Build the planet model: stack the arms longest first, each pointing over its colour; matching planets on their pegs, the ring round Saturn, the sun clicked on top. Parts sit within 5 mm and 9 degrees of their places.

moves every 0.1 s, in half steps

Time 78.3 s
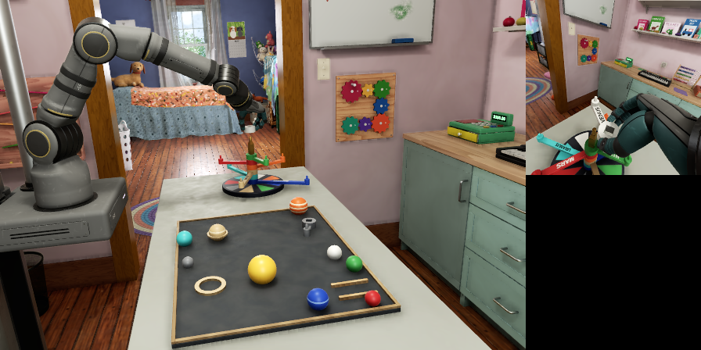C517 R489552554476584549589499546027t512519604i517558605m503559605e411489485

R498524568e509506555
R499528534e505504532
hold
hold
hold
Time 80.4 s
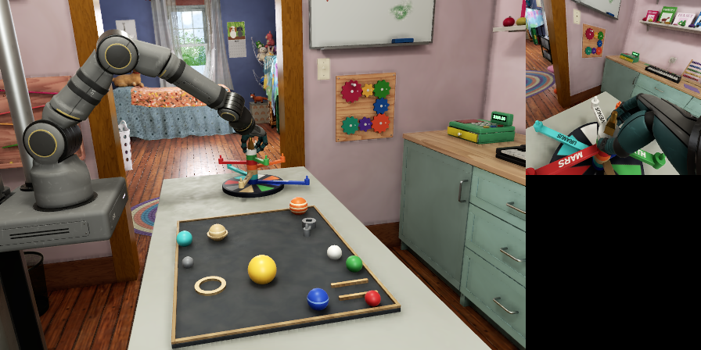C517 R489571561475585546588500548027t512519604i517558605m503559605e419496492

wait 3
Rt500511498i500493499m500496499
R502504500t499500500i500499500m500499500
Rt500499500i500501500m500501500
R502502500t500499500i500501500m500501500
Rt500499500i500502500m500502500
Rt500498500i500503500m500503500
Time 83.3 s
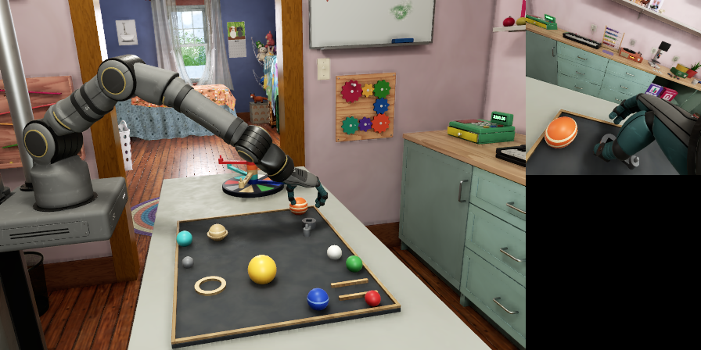C517 R523587478505590542599500488045t513510605i517568605m504568606e428509472

R514532473
hold
hold
hold
hold
R504510500
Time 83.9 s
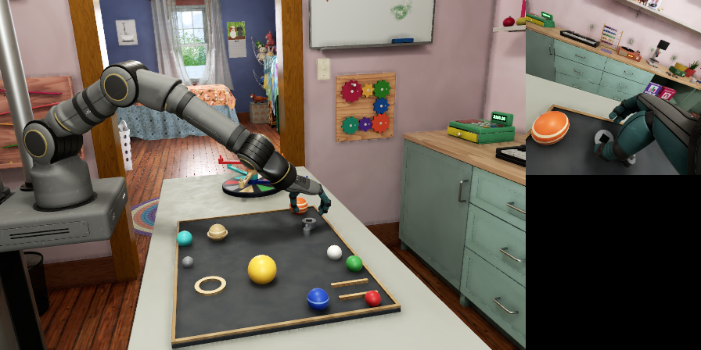C517 R524590476505591542599500487045t513510605i517568605m504568606e429512471

R504520498
R504534498
R502544498
R502546498
R502538500
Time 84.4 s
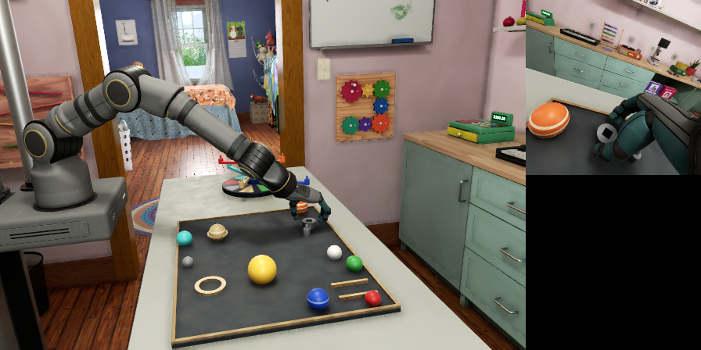C517 R524596476505591542599500487045t513510605i517568605m504568606e430515470

R504526500
hold
R504508498
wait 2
Rt500503500i500497500m500497500
Rt500509500i500492500m500491500
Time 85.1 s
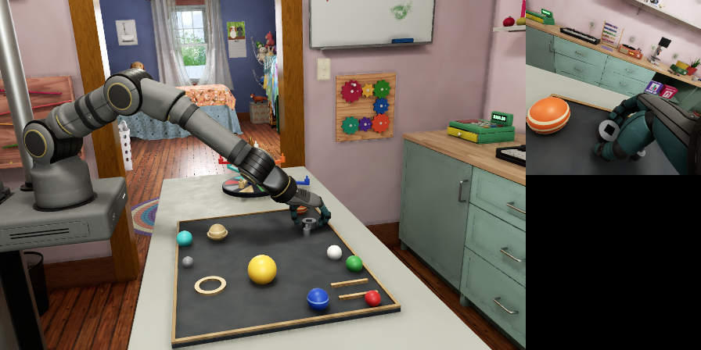C517 R524598476505591542599500487044t513511605i517568605m504567606e431517469

Rt500512500i500488500m500488500
Rt500511500i500488500m500487500
Rt500506500m500497500
Rt501508498i500497499m500498498
Rt501518495i500493497m500496497
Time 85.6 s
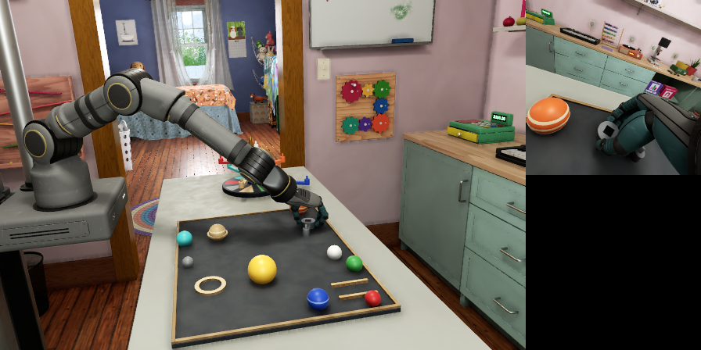C517 R524598476505591542599500487029t513517605i518558606m504559606e431517469

Rt502523493i500489496m500494497
Rm500493497
Rt502522493i499486496m500490497e499490510
Re502488524
Rt501521494e505488540
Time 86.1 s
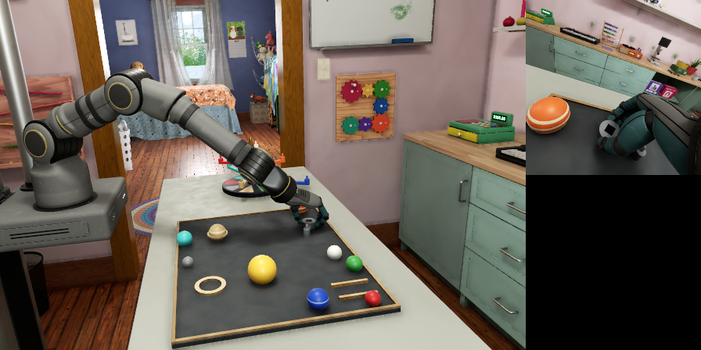C517 R524598476505591542599500487027t513520604i518559605m504560605e431517470

Re508490548
Re508494553
R504502500e506494554
R502490500e502488544
R501476508500502500500
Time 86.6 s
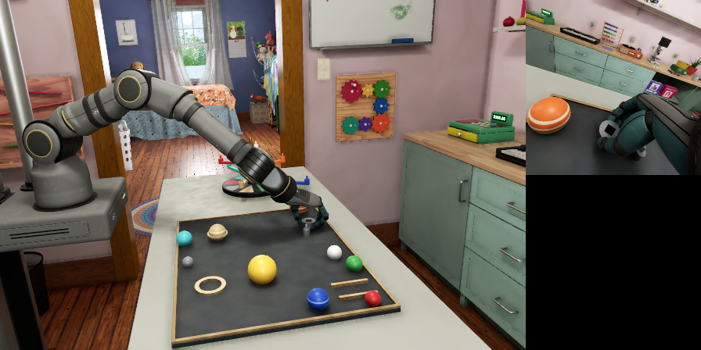C517 R524598476505591542599500487027t513519604i518558605m503559605e433517479

R490454529504508500500
R477436556506516500500
R461424591510530497500
R448418619514544497500
R437420638516554495500
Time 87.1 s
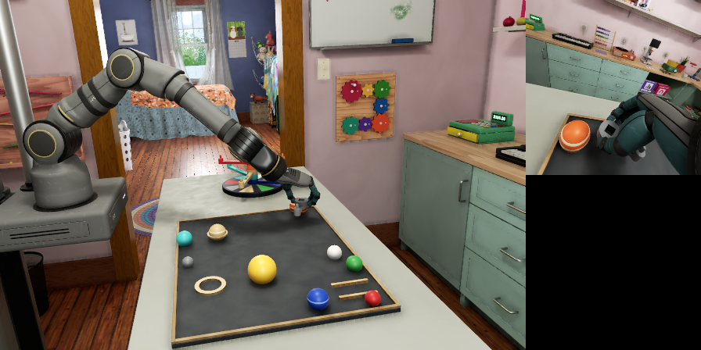C517 R520586487512589545597499475027t513519604i518558605m503559605e426504487

R432424648514560495500
R426430653512560497500e390416575
R424434655508558499500e396436577
R423436657504554502500
R425436657500552504500
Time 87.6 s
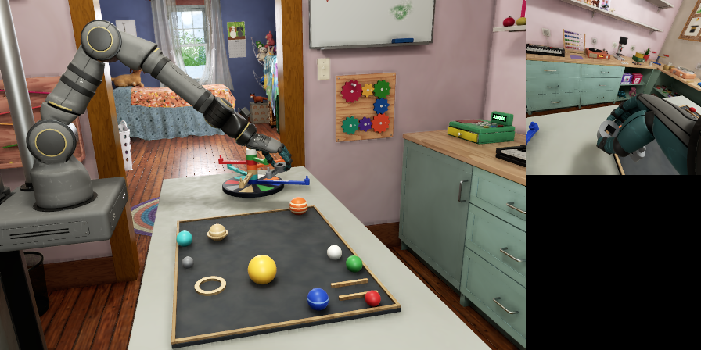C517 R508571516532585542581499441027t513519604i518558605m503559605e408489501

R427436659497548506500
R429436660493542509500
R431438660491534511500
R432442654489524513500
R441454635491514513500
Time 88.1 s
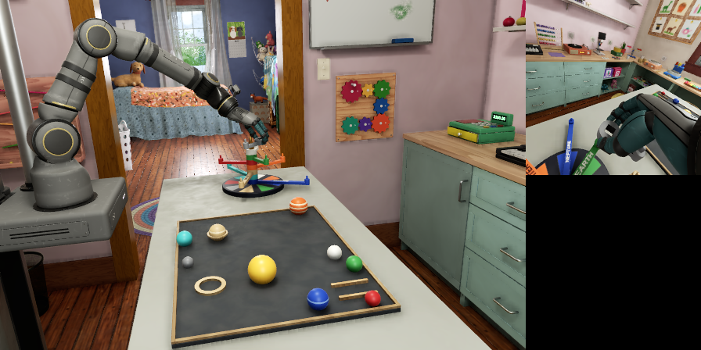C517 R495559545538588530563499422027t513519604i518558605m503559605e401487509

R451468610491504511500
R466488575495500508500
R482504546
hold
R499508508
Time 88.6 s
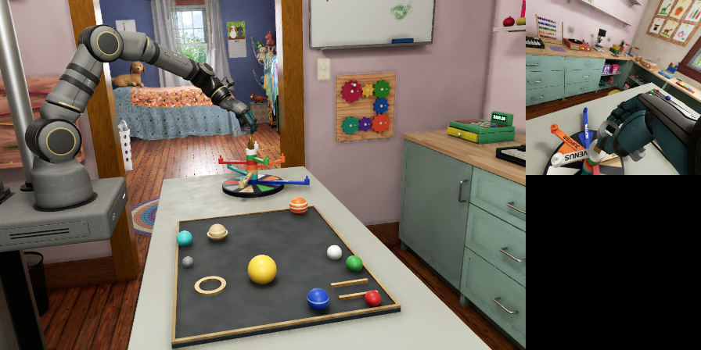C517 R488555560534591526561500421027t513519604i518558605m503559605e402490515

hold
hold
hold
R504504498
R506514498498500502500
R506524498
